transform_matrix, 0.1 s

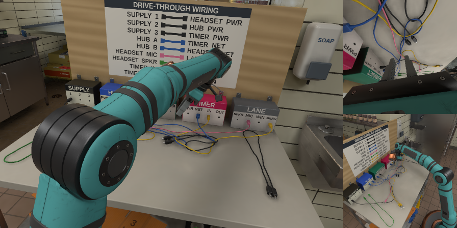R 720 -375 116, 12 47 -88, -97 23 -2, 26. Base. Camera -28 -227 490, 88 -14 -46, -12 -99 6
matrix: -0.189 -0.974 0.124 0.720 -0.855 0.225 0.467 -0.375 -0.483 -0.017 -0.875 0.116; gripper: 0.026
base: 0.000 0.000 0.000

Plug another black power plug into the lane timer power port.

matrix: 0.046 -0.999 -0.023 0.708 -0.867 -0.052 0.495 -0.356 -0.496 -0.002 -0.868 0.103
